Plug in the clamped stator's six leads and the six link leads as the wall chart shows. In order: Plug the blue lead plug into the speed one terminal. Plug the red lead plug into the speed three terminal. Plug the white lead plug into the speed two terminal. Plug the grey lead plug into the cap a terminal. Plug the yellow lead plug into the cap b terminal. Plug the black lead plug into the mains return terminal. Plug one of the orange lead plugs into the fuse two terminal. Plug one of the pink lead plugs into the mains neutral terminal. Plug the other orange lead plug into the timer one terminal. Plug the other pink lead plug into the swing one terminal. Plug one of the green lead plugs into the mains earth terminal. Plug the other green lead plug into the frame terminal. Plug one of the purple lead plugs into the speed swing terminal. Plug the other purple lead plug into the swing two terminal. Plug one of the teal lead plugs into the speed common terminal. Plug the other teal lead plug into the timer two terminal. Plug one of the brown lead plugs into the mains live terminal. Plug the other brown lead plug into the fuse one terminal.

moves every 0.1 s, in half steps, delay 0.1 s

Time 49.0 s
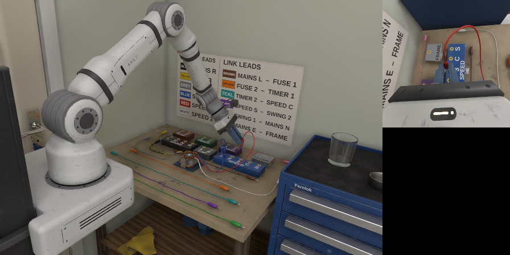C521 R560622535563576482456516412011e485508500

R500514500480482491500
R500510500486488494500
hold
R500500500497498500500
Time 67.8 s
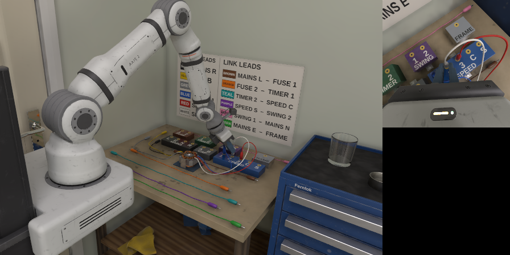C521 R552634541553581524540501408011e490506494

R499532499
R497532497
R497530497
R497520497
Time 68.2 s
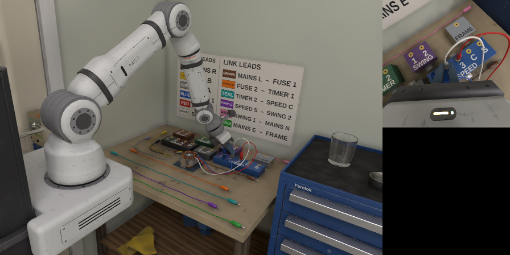C521 R552635541555579525540501408011e490507495

R497512497
R497506497
R497504497
hold
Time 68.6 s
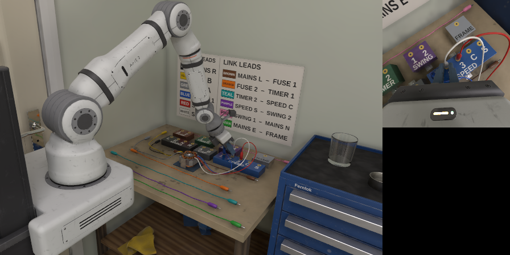C521 R552635541554580524540501408011e490507495

hold
R499506499
R497512497499500504500
R497520497496500507500
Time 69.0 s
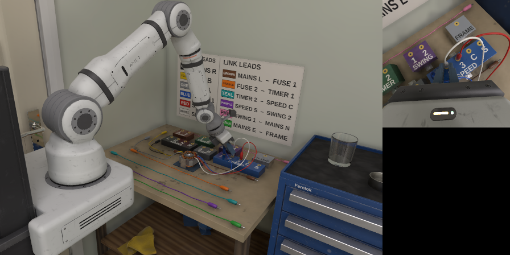C521 R552635541554581524540501408011e490507495

R499526499494500511500
R499530496496500507500
R497530497501500499500
R497530497503500494500
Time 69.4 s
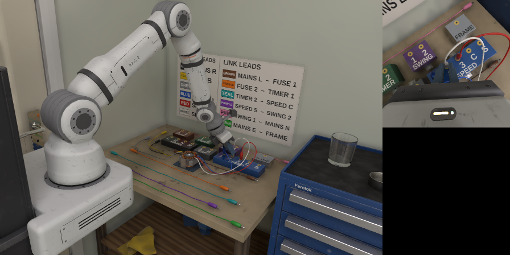C521 R552635541553581524540501408011e490507495

R497528497501500496500
R499524499497500503500
R499526499494500511500
hold
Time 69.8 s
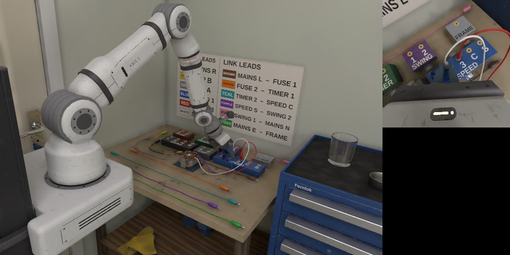C521 R552636541557579525540500408011e490508496

R500524500
R500514500
R499504499
R499500499
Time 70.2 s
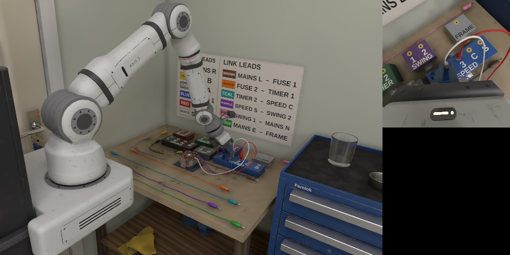C521 R552636541554580524539500408011e490508496

R499496499
hold
hold
R499496499500500500512
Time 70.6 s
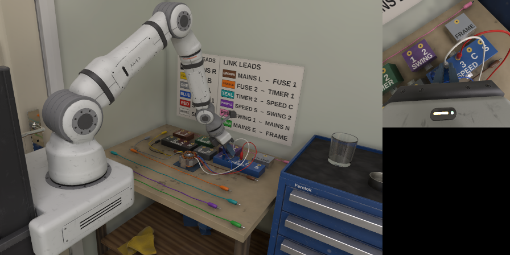C521 R552636541553581523540500408011e490507495

hold
hold
hold
R499500499
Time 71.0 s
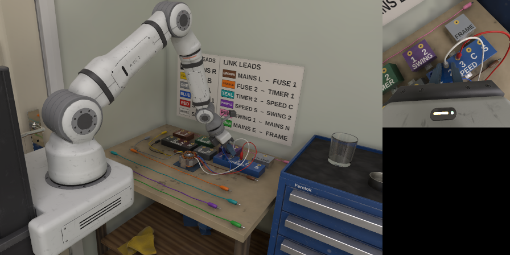C521 R552636541553581523540500408023e490507495

R490486496
R479470490
R463450483
R455440480500498500500
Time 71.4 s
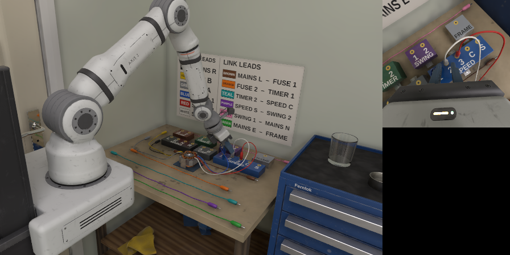C521 R549632539553581523540500408023e488504494

R460450489496494499500
R470472498493488496500
R470486507489480494500
R466488511484472490500
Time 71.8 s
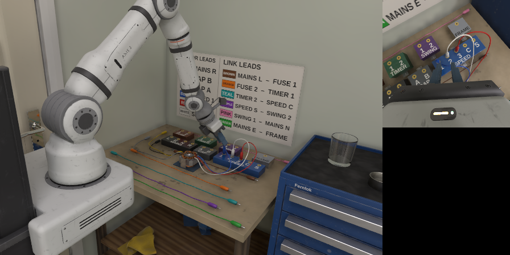C521 R542623537553581524544498410023e481494490

R462488513483468489500
R460490514482468490500
R462494515482468490500
R463494517482468487500
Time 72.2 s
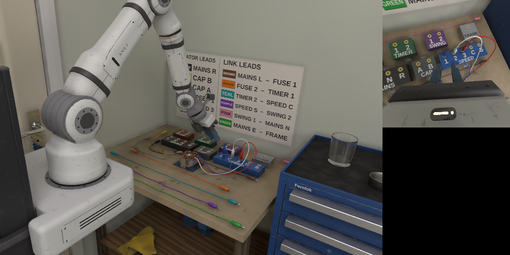C521 R533620540554580526564482425023e476492491

R462494515482468487500
R462494515483468489500
R462496515483468489500
R460498517482468487500
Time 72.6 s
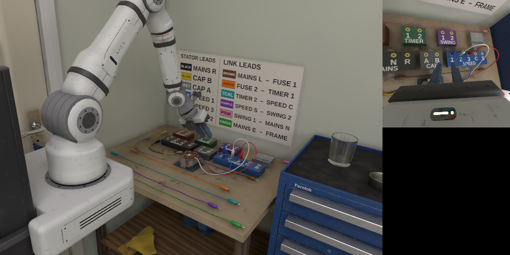C521 R525619544555579528577466445023e471490492

R462498518483468486500
R462496518483468486500
R462498515482470487500
R462498515482470487500
